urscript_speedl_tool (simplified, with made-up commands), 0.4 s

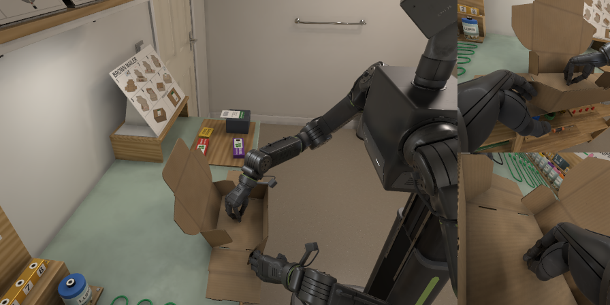R 28 736 694, 1 99 -15, -77 -8 -63, 0, tips 11 36 100, 20 40 105, 2 39 102, -10 39 101, -23 44 92. L 108 698 519, 9 61 79, 99 0 -11, 48, tips 13 -9 105, 17 -69 105, 3 -70 105, -10 -69 103, -23 -71 92. Base. Camera 1599, 0 56 83, 100 1 0

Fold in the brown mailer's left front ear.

right: speedl(in_tool([0.000, 0.000, 0.000, 0.00, 0.00, 0.00]), a=5)
right: rq_move(255)
right: set_thumb([0.000, 0.000, 0.000])
right: set_index([0.000, 0.000, 0.000])
right: set_middle([0.000, 0.000, 0.000])
right: set_ring([0.000, 0.000, 0.000])
right: set_little([0.000, 0.000, 0.000])
left: speedl(in_tool([0.065, -0.019, 0.081, 0.00, 0.00, 0.00]), a=5)
left: rq_move(103)
left: set_thumb([0.000, 0.000, 0.000])
left: set_index([0.000, 0.000, 0.000])
left: set_middle([0.000, 0.000, 0.000])
left: set_ring([0.000, 0.000, 0.000])
left: set_little([0.000, 0.000, 0.000])
set_base([0.000, 0.000, 0.000])
